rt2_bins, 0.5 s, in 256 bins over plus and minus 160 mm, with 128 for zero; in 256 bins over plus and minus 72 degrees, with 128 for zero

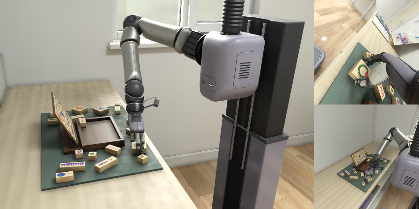R 336 -82 38, 0 0 -100, 32 95 0, 47, tips 12 8 105, 20 69 106, 5 68 106, -8 34 51. Base. Camera 702 812 580, -41 -84 -37, -90 43 3

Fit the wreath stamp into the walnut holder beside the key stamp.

0 137 105 156 128 128 95 151 128 128 128 128 128 128 128 128 128 128 128 126 128 128 128
